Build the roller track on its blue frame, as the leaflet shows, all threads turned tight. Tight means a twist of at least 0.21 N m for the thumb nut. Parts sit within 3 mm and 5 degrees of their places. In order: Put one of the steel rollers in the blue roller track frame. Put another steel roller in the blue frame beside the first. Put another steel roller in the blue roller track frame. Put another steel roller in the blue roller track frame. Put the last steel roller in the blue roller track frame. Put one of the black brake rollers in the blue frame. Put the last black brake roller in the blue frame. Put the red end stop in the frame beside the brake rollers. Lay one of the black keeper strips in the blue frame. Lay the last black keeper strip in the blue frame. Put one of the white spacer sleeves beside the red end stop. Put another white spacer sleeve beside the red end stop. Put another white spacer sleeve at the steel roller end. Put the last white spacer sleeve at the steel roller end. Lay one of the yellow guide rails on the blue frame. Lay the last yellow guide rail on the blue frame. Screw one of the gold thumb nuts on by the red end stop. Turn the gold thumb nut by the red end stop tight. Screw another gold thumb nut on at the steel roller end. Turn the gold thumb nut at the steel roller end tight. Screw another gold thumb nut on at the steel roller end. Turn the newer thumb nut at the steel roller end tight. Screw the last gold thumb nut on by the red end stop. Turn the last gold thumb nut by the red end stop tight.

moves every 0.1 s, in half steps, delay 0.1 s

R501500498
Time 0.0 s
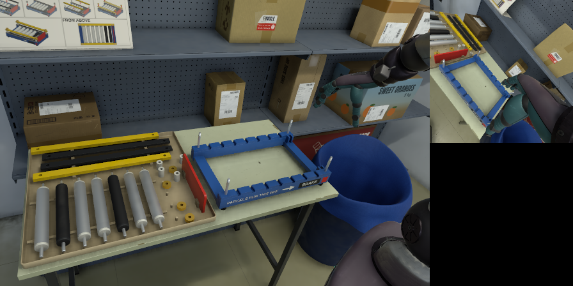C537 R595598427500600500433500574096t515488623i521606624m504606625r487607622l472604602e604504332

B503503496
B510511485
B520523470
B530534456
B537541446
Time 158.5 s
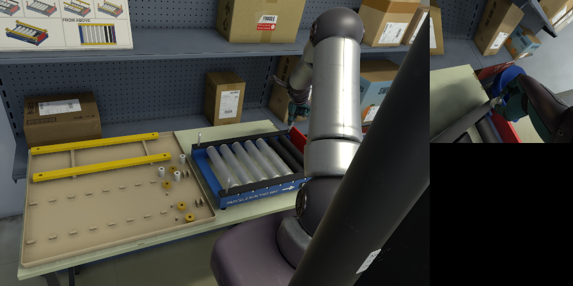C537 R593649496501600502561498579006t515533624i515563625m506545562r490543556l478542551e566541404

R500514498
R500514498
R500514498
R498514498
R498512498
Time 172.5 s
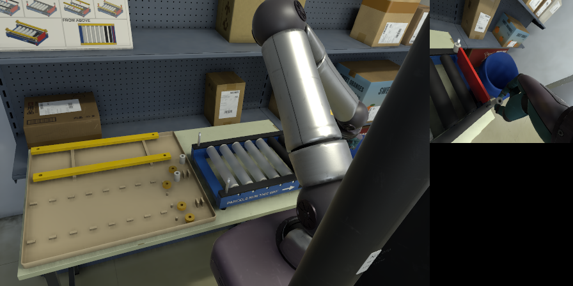C537 R615643443501600503561497579005t515533624i515561625m507545562r490543556l478542551e534538398

R500516498
R500516498
R500516498
R500514498
R500514498
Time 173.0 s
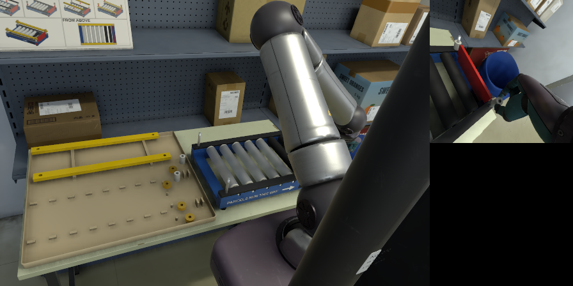C537 R615647443501600503561497579005t515533624i515561625m507545562r490543556l478542551e534541400

R500514498
R500516498
R500516498
R500516498
R500516498
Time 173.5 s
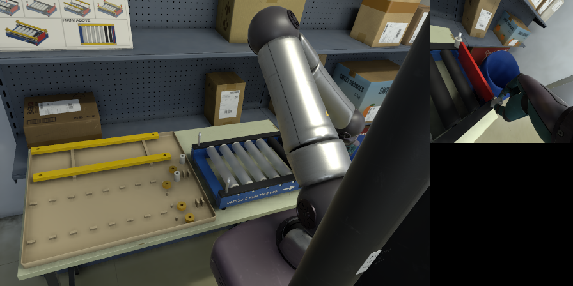C537 R615650443501600503561497579005t515533624i515561625m507545562r490543556l478542551e533544402

R500514498
R500516498
R500516498
R500516498
hold
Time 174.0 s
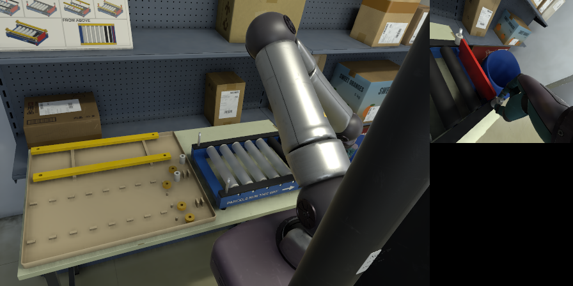C537 R615653443501600503561497579005t515533624i515561625m507545562r490543556l478542551e533547404

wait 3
Rt501512496i502487495
Rt500503499i500497499
Rt500498500i500502500
R500498500t500497500i500504500
Rt500496500i500504500
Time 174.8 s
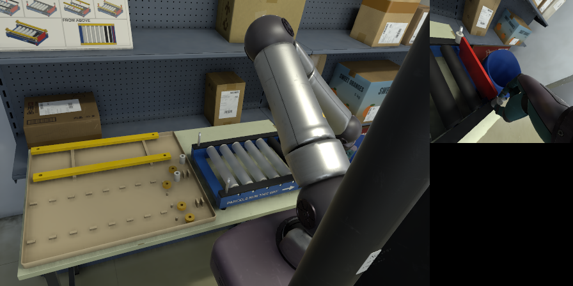C537 R615654443501600503561497579007t515531624i515563625m507545562r490543556l478542551e533549405

R502494500
R502480498t500497500m500499504r500499502l500499501
R502462498i500501500m500498507r500498506l501498505
R500444498m500498508r500498504l500499504
R496434497m500498504r500497504l500499503
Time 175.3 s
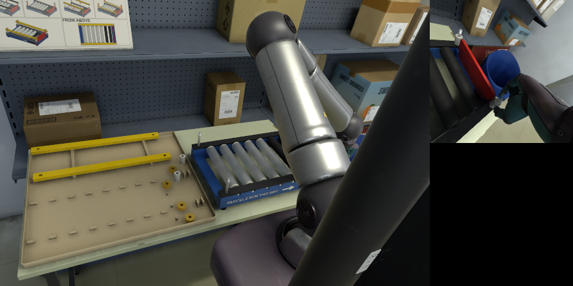C537 R615652443501600503561497579012t515528624i515566625m507544566r490542558l478541552e533547404

R483442495500498500500m499500502r500498504l501498503
R462458494500496500500m499500502
R429480491500492500500l501499503
R398494491500488500500t500499501m500500502r500500502
R373504487500484500500m500501502
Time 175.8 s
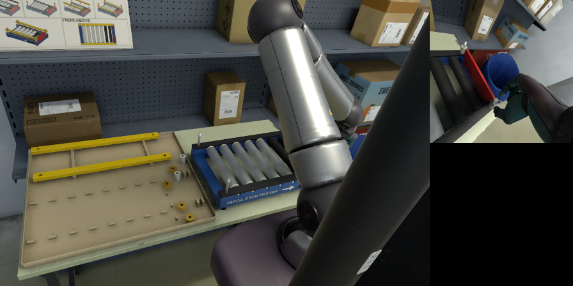C537 R609642443501600503559497581012t515527624i515567625m506542572r490539564l479538558e531537396

R359508485500482500500r500501501l500501501
R351512484500482500500r500501501
R349514483498482500500m500501501
R349516483498482500500
R349518483498480502500
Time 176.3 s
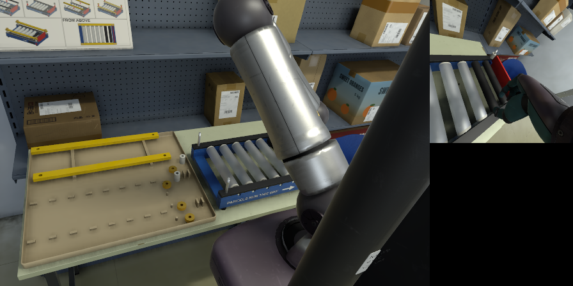C537 R581644440501600503549497587014t514526625i515567625m506543573r490540566l478539559e515534383

R349520483500480502500e434500417
R349520483500480500500e442500418
R349520483500482500500e446502417
R349522483500482500500e453502420
R351524484500482500500e459506425
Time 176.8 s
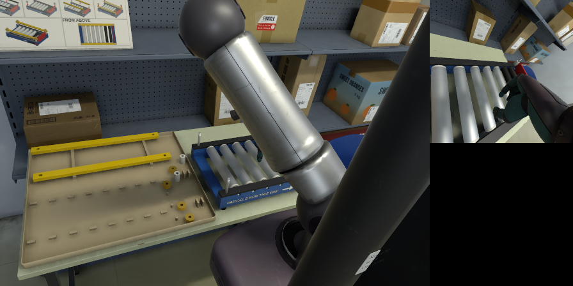C537 R555648438501600503539497592014t514526625i515567625m506543574r490540566l478539559e502534367

R351524484500482500500e466506432
R351524484500482500500e471506439
R351526484500482502500e476508448
R351528484498482502500e478510456
R351530484498482502500e479514466
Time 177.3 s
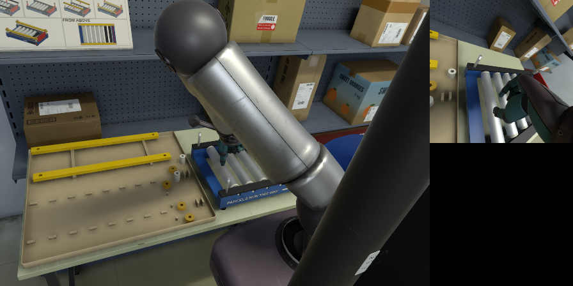C537 R523653434501600503527497596014t514526625i515567625m506543574r490540566l478539559e495536354

R352534486500482500500e478518474
R359538485500482500500e475524480
R378540488500484500500e474532486
R403542487500486500500e471536490
R437538490e475536494
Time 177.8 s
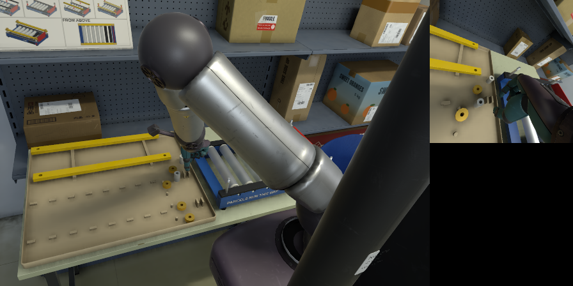C537 R499659432501600503517497599014t514526625i515567625m506543574r490540566l478539559e491539348

R464530495e478530497
Re486520498
hold
hold
hold
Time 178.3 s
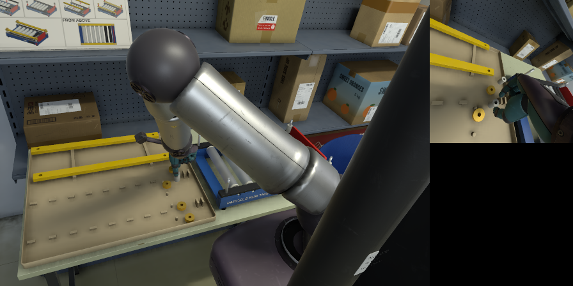C537 R490665431501600503513497599014t514526625i515567625m506543574r490540566l478539559e487544348

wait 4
R504498501
hold
hold
R504508501
R504518501
R504526501
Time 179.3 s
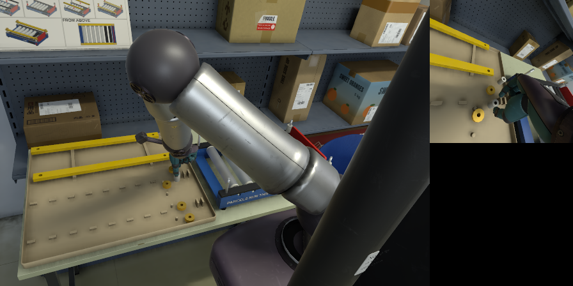C537 R490665431501600503513497599014t514526625i515567625m506543574r490540566l478539559e487545348

R502528498
R502520498
R504514499t501506500i500497501
hold
Rt501506500i500496500
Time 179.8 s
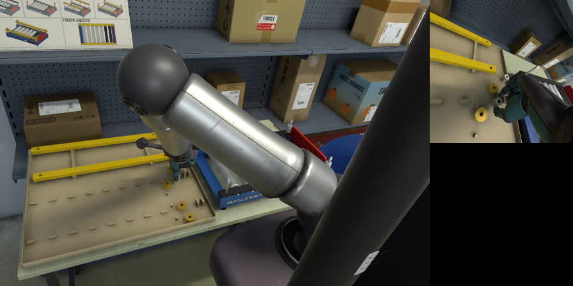C537 R490670431501600503513497599011t515529625i515566626m506543574r490540566l478539559e484550347

R502502500t500505500i500493500
Rt500505500i500495500
Rt500506498i501493498
R502498498t501512496i502488496m500500497r500500497l501500498
R502484498t502517493i503483493
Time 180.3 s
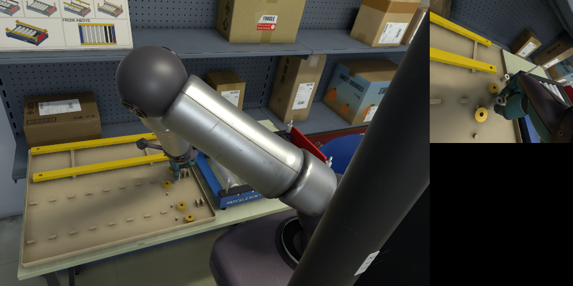C537 R491670432501600503513497599006t515532625i515562626m506544574r490540566l478539559e483550347

R502462498t502518493i503483493m500500497r500500497l501501497
R504430503t501511496i502490496m500500497r500500497
R508404511t501509498i501492498m500500497l501500498
R519390533m500500497r500500497l500500498e597388539
R534386558m500500497r500500497l500500498
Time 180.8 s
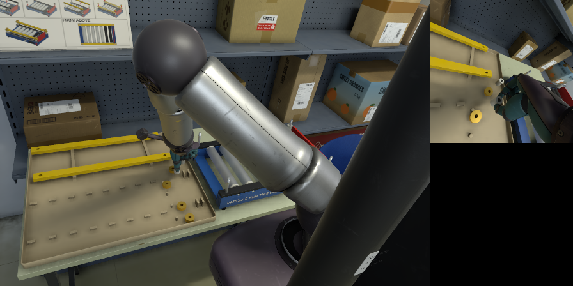C537 R491660432501600503513497599005t515533624i516562625m506544569r490540561l479540556e489541349

R546394582i501491497m500500497l500500498
R556404597m500500497r500501497l500501498
R559418606
R561432606t501509497m500500497l500501498
R553452591
